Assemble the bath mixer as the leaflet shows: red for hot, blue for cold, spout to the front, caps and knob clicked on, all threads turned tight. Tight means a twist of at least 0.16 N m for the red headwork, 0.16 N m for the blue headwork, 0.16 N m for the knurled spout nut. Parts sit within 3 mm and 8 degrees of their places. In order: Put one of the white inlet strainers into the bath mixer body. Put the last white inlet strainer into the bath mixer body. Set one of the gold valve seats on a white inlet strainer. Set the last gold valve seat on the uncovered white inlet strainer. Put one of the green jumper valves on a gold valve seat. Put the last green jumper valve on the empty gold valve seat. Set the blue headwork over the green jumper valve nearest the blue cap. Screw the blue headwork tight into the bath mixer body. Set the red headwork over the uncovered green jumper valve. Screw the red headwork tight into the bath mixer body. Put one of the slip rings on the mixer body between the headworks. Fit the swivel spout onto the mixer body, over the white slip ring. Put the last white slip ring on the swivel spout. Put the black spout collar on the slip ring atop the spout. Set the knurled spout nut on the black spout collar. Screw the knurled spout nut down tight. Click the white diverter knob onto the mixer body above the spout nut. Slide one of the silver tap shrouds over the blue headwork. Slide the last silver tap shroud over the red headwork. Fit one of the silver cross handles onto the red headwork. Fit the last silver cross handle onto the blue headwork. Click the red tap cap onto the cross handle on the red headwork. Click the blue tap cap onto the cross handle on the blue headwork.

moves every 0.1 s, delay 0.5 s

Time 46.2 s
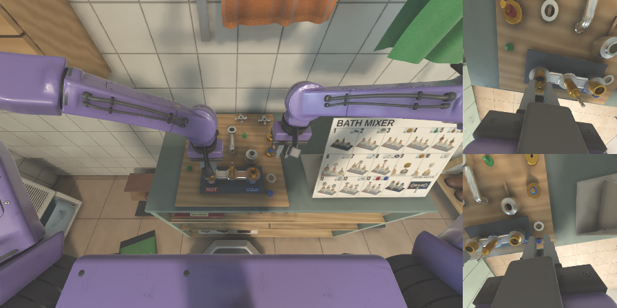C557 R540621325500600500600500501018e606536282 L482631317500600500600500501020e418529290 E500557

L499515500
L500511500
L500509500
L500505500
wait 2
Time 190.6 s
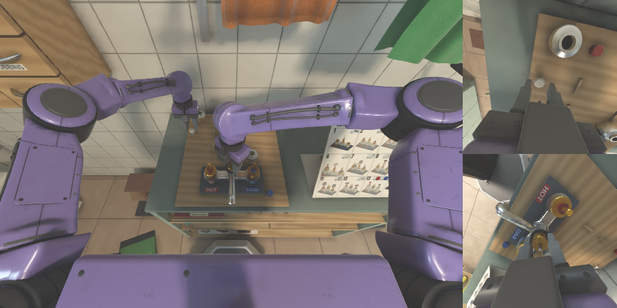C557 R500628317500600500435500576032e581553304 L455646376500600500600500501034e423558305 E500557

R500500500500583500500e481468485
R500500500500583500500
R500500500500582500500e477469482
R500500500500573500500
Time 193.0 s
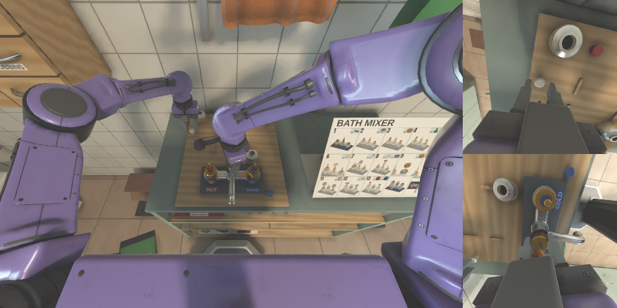C557 R501628317500600500538500407031e553518283 L455646376500600500600500501034e423558305 E500557

R500500500500520500500e493497495 L500522499
R500500500500524500500 L500520500
R500500500500525500500 L500514500
R500500500500525500500
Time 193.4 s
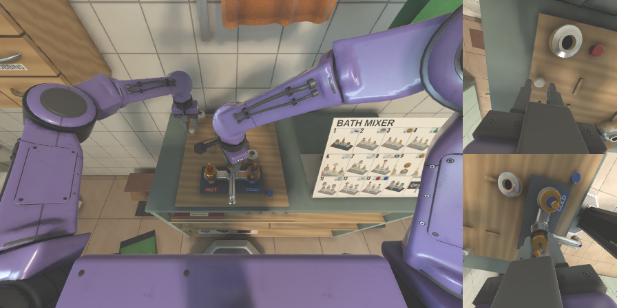C557 R500628317500600500545500411031e554518283 L455646376500600500600500501034e423558305 E500557

R501500500500520500500
R500500500
hold
L500500500500500500476
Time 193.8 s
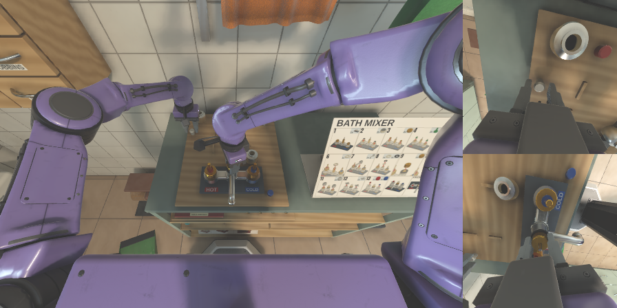C557 R500628317500600500533500406032e552517282 L455651375500600500600500501034e424561306 E500557

hold
hold
hold
hold
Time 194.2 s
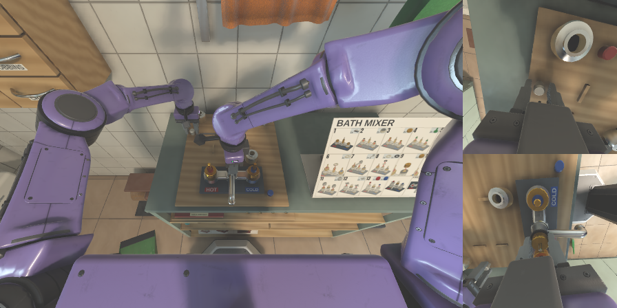C557 R500628317499600500513500401033e549516280 L455653375500600500600500501034e424562306 E500557

hold
R500500500500501500510
hold
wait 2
R500495500 L500495499
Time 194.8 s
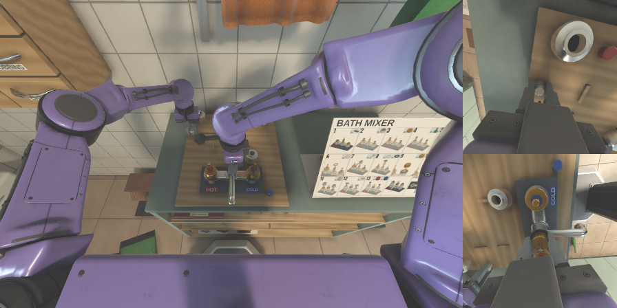C557 R500628317499600500511500401033e549516280 L455653376500600500600500501022e424562306 E500557

R500488500 L501488499
R506479501500492500500 L506478492
R517471502500477500500e534492496 L516468479
R532471504500463500519e551495499 L527463464
R545477506500453500500e563501503 L537461453
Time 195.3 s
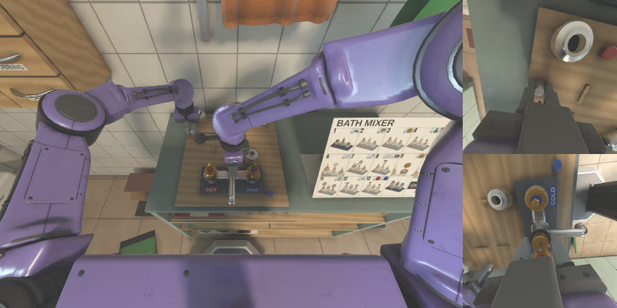C557 R500628317499600500510500401043e549516280 L455653375500600500600500501022e424562306 E500557

R555488508500449500500e568507505 L542463446
R559497509500448499500e569514505 L543464443e500457482
R561502510500447499500e569519504 L543465442e503460481
R561504509500447499500e568523501 L544465441e506462481
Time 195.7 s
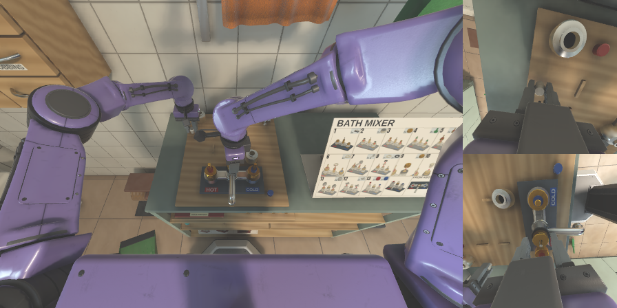C557 R502624318500600500516500401043e553514278 L457648374500600500600500502022e423558305 E500557

R561505509500447499500e567527497 L544465441
R562505509500447500500e566530493 L545465440
R558506508500451499500e559531490 L545465441
R552505508500458499500 L545465441
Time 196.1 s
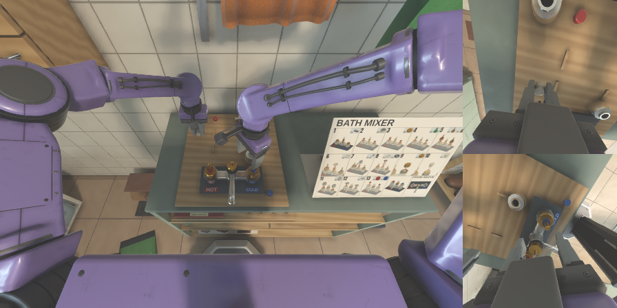C557 R516618320499600500561501421062e572515279 L468637360500600501600500501022e422544300 E500557

R539505506501470499500 L543466443
R524503503500482499500 L540469445
L534477454
L524488466
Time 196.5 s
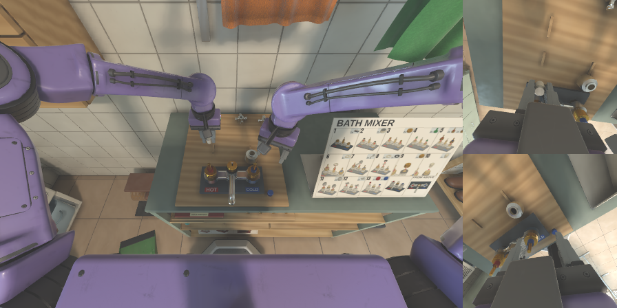C557 R533619323499600500593501464062e592522279 L481627343500600501600500501022e424533294 E500557

R501500500500499500500 L514498480
R500500501 L507501490
hold
hold
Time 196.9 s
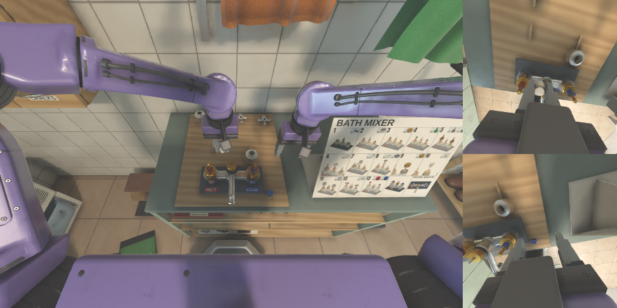C557 R547620325499600500600501501062e605530276 L494616326500600501600500502022e429523288 E500557

hold
hold
hold
hold
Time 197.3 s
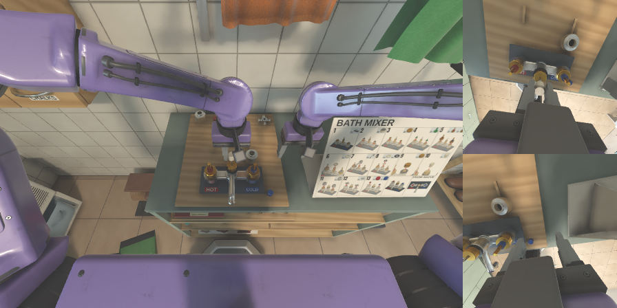C557 R548621325500600500600500503062e606530276 L500614318500600500600500502022e433520285 E500557

hold
L500500500
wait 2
L500506500e499504505
L499512500
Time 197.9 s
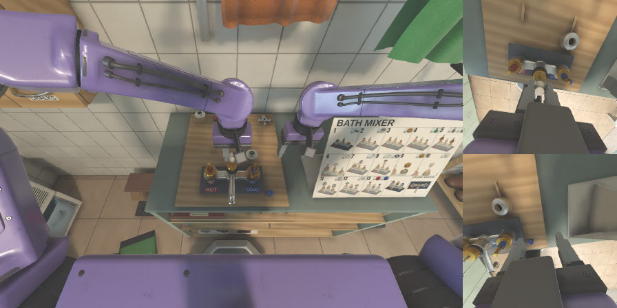C557 R548621325500600500600500503062e606530276 L500614318500600500600500501022e434520285 E500557

L499515500
L499514500
L500510500
L500507500
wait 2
L500501500
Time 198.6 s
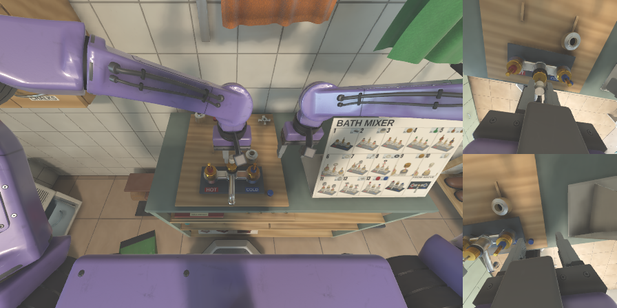C557 R548621325500600500600500503062e606530276 L500617318500600500600500501022e434521286 E500557

hold
hold
L500504500
L500507500
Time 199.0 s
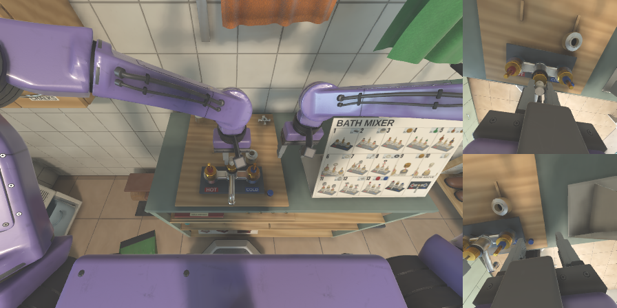C557 R548621325500600500600500503062e606530276 L500619318500600500600500501022e434522287 E500557

L500511500
L500512500
L500513500
L500511500
L500505500
L500499500
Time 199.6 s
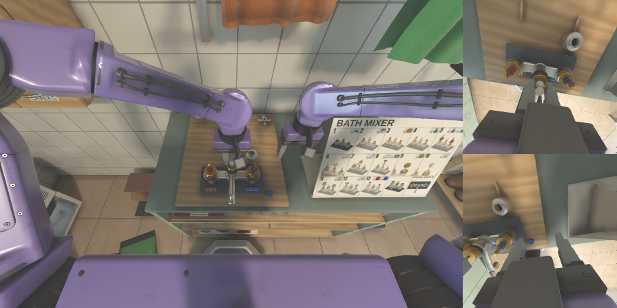C557 R548621325500600500600500503062e606530276 L500620318500600500600500502022e435522287 E500557

L500497500
hold
hold
hold
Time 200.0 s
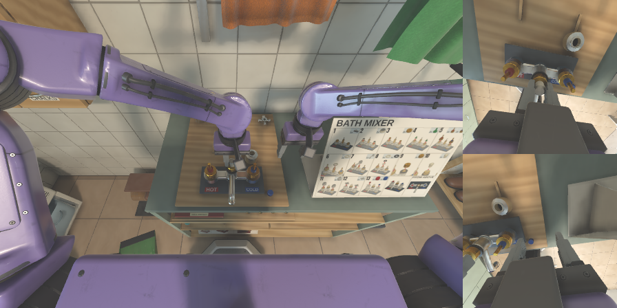C557 R548621325500600500600500503062e606530276 L500622318500600500600500501022e436523288 E500557

hold
L500500500
hold
hold
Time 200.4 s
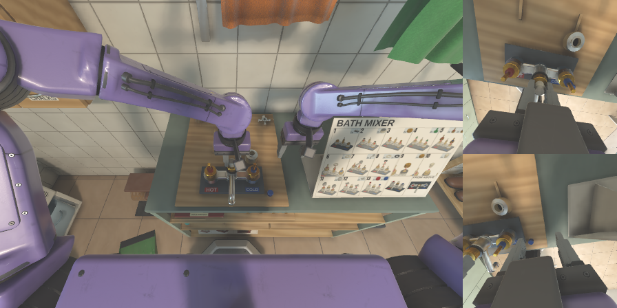C557 R548621325500600500600500503062e606530276 L500622318500600500600500501022e436522287 E500557

hold
L500500500500500500510
hold
L500499499
L500492499
R499500500 L499484501
R493504504500501500500 L493482514501500500500
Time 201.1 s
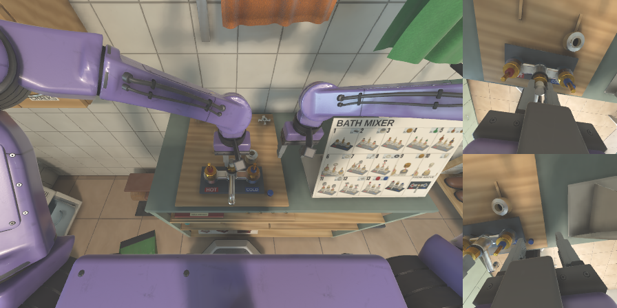C557 R548621325500600500600500503062e606530276 L500622318500600500600500501022e436522288 E500557

R485510509500503500500 L485486532503500500529
R471519518500505500500 L477497551505500500500e486511509
R458527526500507500500 L471508564506500500500e486518515
R449533532500509500500 L468516570507500500500e487524520
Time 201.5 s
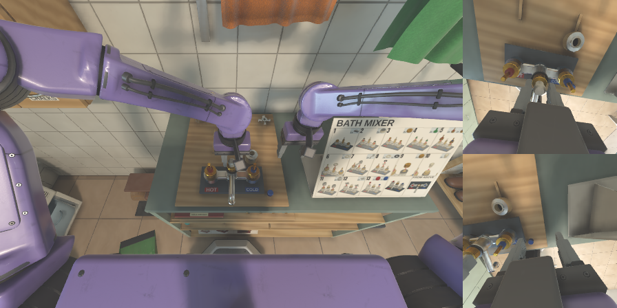C557 R548621325500600500600500503062e606530276 L500622318500600500600500501032e436522287 E500557

R444537534500510500500 L466520573507500500500e490526521
R445537532501510500500 L466520573508500500500e492528521
R450536528501509501500 L466521573508500500500e494530521
R463531521 L466521573508500501500e495533521
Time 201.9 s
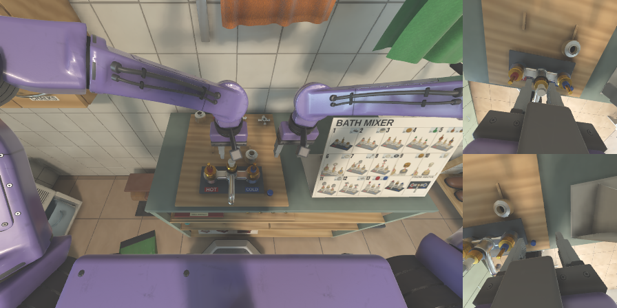C557 R545623327500600500600500501062e602530280 L497617325500600502600500501032e433522287 E500557

R477526513501504501500 L466521573508500501500
R489517506 L466521573508500501500
L466521573508500500500
L467521573508500500500
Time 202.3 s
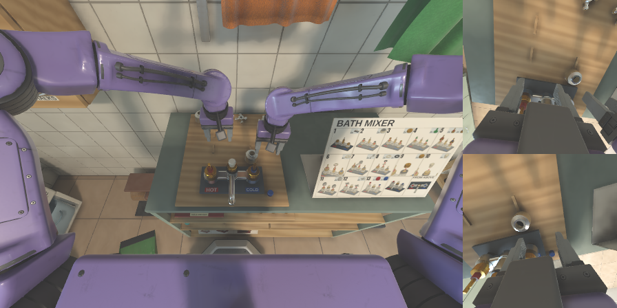C557 R530633336501600499600499492062e586534293 L488622345501600509600499501061e430529293 E500557

R500501500 L467521573508500500500
L469521569508500500500e513554518
L471521564508500500500
L478521547
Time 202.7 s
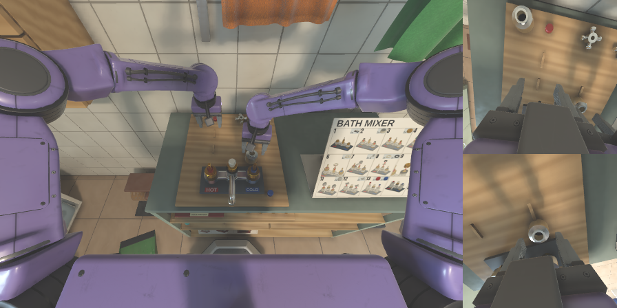C557 R521642342500600500599500486062e576540299 L478629366500599516600500501061e429540299 E500557

L486520529
L494515513
L499509505
hold
